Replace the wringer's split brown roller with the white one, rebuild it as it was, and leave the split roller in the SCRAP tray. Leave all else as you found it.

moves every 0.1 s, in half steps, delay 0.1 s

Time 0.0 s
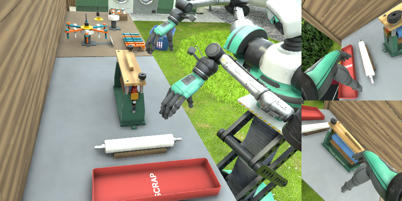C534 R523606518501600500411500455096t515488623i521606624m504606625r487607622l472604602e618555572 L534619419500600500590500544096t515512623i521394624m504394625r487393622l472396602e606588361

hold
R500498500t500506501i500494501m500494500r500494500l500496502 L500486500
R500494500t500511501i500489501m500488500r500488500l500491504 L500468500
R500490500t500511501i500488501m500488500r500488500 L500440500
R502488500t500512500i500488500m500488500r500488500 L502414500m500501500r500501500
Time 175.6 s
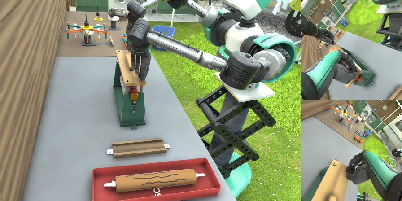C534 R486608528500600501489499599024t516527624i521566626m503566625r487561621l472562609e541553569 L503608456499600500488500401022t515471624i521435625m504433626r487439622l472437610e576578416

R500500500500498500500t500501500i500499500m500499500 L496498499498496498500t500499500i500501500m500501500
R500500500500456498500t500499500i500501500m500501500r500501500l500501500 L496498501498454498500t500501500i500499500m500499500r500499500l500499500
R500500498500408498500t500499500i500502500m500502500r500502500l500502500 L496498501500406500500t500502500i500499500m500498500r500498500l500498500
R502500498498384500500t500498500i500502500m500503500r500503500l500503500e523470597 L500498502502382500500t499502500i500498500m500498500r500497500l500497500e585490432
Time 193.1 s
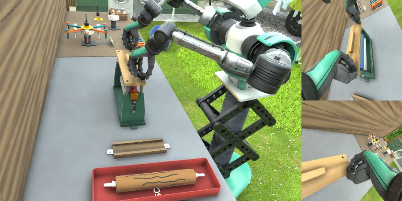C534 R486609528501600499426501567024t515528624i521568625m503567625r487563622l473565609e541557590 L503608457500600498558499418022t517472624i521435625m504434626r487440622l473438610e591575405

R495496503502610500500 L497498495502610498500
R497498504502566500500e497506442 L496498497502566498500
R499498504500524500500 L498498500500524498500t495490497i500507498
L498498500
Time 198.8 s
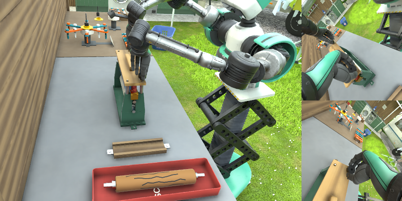C534 R486609528499600501490499600024t515528624i522567625m504568625r487564622l473565610e541554569 L503609456499600499489499401022t517470624i521433625m504433626r487439622l472436609e576578416

hold
hold
hold
R500498502498502500500t501511497 L498498502500502498500t496489497i500505499
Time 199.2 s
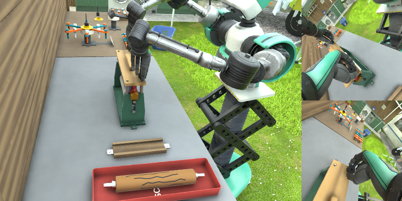C534 R486609528499600501491498600024t515528624i522567625m504568625r487564622l473565610e541554569 L503609456499600499488499401022t516471624i521434625m504433625r487439622l472436609e576578416

R499498504498496498500t500505499i500498500m500499500 L496496501500496498500t498495499i500502500m500503499
R500500502498454498500t500499500i500501500m500501500 L495496503500454498500t501500500i500499500m499500500
R502500502498406500500t500499500r500501500l500501500e517470579 L497496504500408500500t500501500m500499500r500499500l500499500
R504500501498382500500t500499500i500503500m500502500r500502500l500502500 L499496504500382500500t500502500i499499500m500498500r500498500l500498500
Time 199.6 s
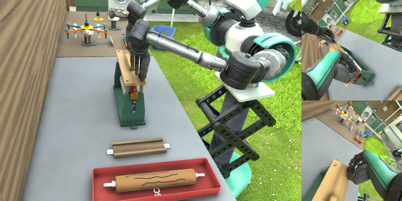C534 R485609528500600501481499598025t515527624i522566625m504568625r487564622l473565610e541553571 L503609456500600499499499400024t516472624i521433625m504432625r487439622l472436609e578578414

R506500499498378498500t499498500i500503500m500503500r500503500l500504500e525484607 L501496504502380500500t499502500i499499500m501498500r500497500l500497500e578480446
R506500499500380498500r500503500 L499498506502384502500t500503500i500497500m500496500r500495500l500495500
R506500499500384500500t497499499 L499500504502388502500t500503500m500497500
R506500499498388500500e528524604 L499500506502392500500m500499500l500498500
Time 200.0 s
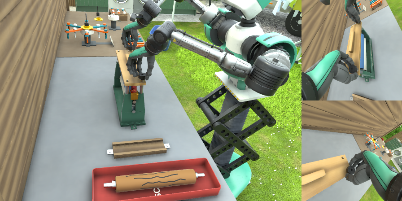C534 R486608528500600501415500553031t516524624i522570625m504571625r487566622l472568610e546549591 L503608457501600499573498432029t516475625i521431625m504429626r487436622l472433609e593575403

R504500501498388500500t499499500i500501500r500505500l500505500 L497498504502392500500t500502500i500501500r500497500l500497500
R504498501498388502500 L498498502500392500500i500501500r500495500l500496500e481460523
R504500501498390502500t501499501 L496500501500392500500r500495500l500496500
R504498501498394502500t501499501 L496500501498394500500i500499500l500497500e451456549
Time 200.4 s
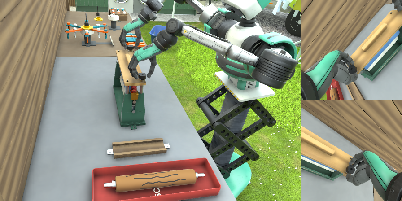C534 R487609528501600501402501478033t514524624i522571625m504572625r487571622l472573610e550556610 L503608457501600500600499501033t516477625i521430625m504428626r487431622l472429609e594568404

R502498502498396502500 L496500499498396500500t499500500
R500496502498398502500i499500500e485562513 L498498498498398500500
R500496502498394502500e467578491 L498500500500396498500e463488541
R499498504498388502500 L498502500500390498500e438474585
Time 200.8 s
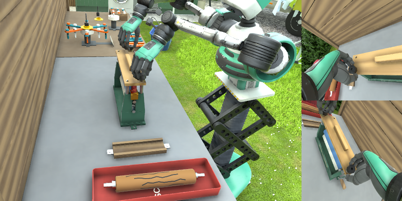C534 R487609529500600502442502419034t515522625i521571625m504572625r487572622l472574609e550567616 L502608457499600500573500568034t515478625i521429625m504428626r487428622l472426609e584561415

R497500504498382500500 L498502500499382496500e443452609
R497498504500378500500 L500500500497376495500e451450623
R500498502498394500500t500506500i500496500m500495500r500495500l500496500 L502496498498392498500t500495500i500504500m500505500r500505500l500505500e463470603
R500498500498434500500i501500500e472512437 L502496500500436500500t500494500i500505500m500506500l500506500
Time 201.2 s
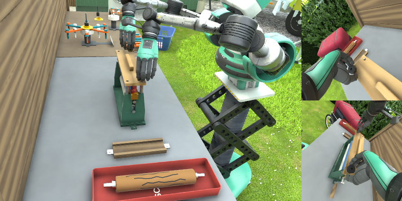C534 R487609529500600501520501402034t515522625i521571625m504572625r487572622l472574609e541576605 L501609457500600500501500600034t515478625i521429625m504428626r487428622l472426609e572554434

R500498500500472502500t500506500m501500500r500495500l500496500 L502496500500474500500i500505500m500506500r500505500
R502500500502490502500t500502499i500499500m501500499r500496500l500496500 L504498501500490500500t500499500i500501500m500501499r500505500l500505500
R502498502502512500500t500506498i499496499m500499499 L504498503500512500500t501494498i500502499m500502498r500505500
R502500500500560500500t501511497i499493499m500496499 L502500502500560500500t501488496i500504498m500503498e528480463
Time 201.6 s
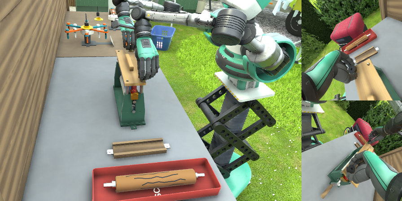C534 R487609529500600500550500413028t515528625i521571625m504570625r487566622l472569610e537578597 L502608456500600500470500595026t515474625i521433626m504432626r487434622l472432609e569553442

R502498498500604500500t501509497i500495499 L502498502500602500500t500490497
R504498499498620500500t501509498i500494499e553484592 L504496503500620500500t500490498i500505499e561478421
R503498496498620500500t500510497i500493498m500495498 L502498502500618500500t500489497i499506499m500504499
R501498494498614502500i499492498 L502498502500612500500t499488497i499507499m500505499
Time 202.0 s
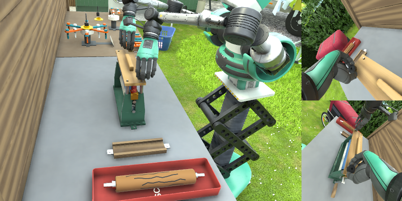C534 R487609529500600501493501400024t515530624i521570625m504570625r487565622l472567610e544576611 L502609457500600500529500596023t516471624i521433625m504432625r487438622l472435609e578549431

R501498494498608502500 L502496500500608500500t499487496e563518419
R499498496498606502500t501513497i499492499m500494499r500499500l500498500 L502498500500606500500i500508498m501506498r500501500l500501500
R498498498498608500500t502513496 L502498500502608500500t500486496m501506498l500502500
R496500497500608500500e488458461 L502498498502608500500e549548439
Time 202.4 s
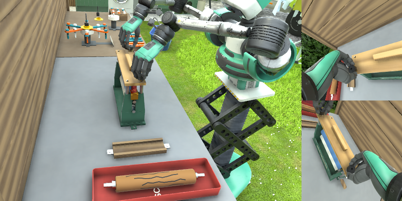C534 R487609528500600501424501435024t515530624i521568625m504569625r487565622l472567610e549570617 L502609457501600499588500548023t516471624i521434625m504432625r487438622l472435609e590552415

R496500497500608500500 L500498498502606500500
R496500499500606500500 L500498498500604500500
R496500501500604500500e472466419 L500498498500602500500
R496500501500602500500 L498498498500600500500e476570489
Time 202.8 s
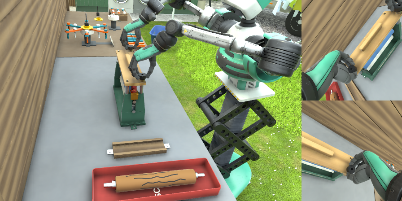C534 R487609528500600500400500505024t515529624i521568625m504568625r487564622l472565610e545563607 L503609457501600499597499474023t516471624i521434625m504433625r487439622l472437609e597563405

R495498503500606500500 L498498498500604500500e454580505
R495500503500614498500e479478392 L499498496502612498500
R497502504500620498500e496460379 L498498498500620498500t497485496m500505499
R499500506500624498500e505464376 L498498498500624498500
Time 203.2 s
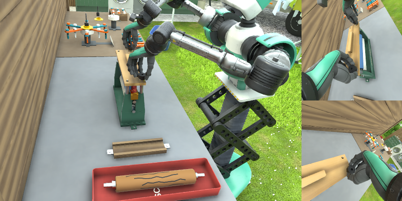C534 R486609527500600500431500572024t513528624i521566625m504568625r487564622l472565610e541557588 L503609457500600499553499415023t517471624i521434625m504433625r487439622l472437609e590576405

R499498506500598500500t507515496i499495498e505482403 L500498500502600498500
R495496503500552500500 L498498502502554498500
Rt512514497m500498499 L499498504
Lt496487496i499509498m500506498
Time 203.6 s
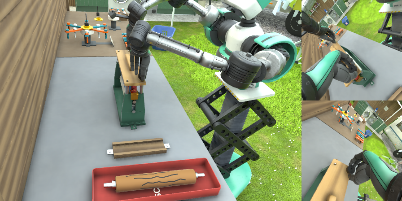C534 R486609528500600501489499599023t508529623i521567625m504567625r487564622l472565610e542553569 L503609456500600501490501400022t517470624i521433625m504432626r487439622l472437609e576577416

Rt514515497
L499498504498502498500t498493498i500504499m500503499
Rt515515496 L499498504498506498500t501500500i501500500m501500500
L499498504498480498500t501501500i500499500m500499500r500499500l500499500
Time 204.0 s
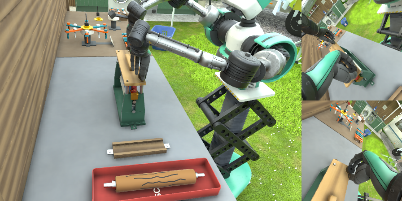C534 R486609528500600501490499599023t509529624i522567625m504567625r487564622l472565610e542553569 L503608456499600500489500401023t516471624i521433625m504432626r487439622l472437609e576577416

L499500504498432498500t500501500i500498500m500498500r500498500l500498500
L500498502498396500500t499501500i500497500m500497500r500497500l500497500
L501498504500384500500t500502500i500497500m500497500r500496500l500496500e584484437
L501500506502384500500t500503500i500496500m500497500r500496500l500496500
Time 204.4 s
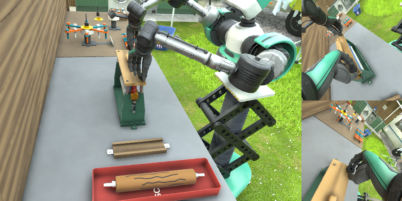C534 R486609528500600501490499599023t510529624i522567625m504567625r487564622l472565610e542553569 L503608456500600499528499404028t516473624i522430626m504430626r487437622l472435609e584577409

Ri498493498 L499500506502388500500i500498500
L499500506502406502500t499496500i499505500m500507499r500501500l501501500
L497500504500442502500t499495500i499506500m500507499
L498500502500474500500i499506500
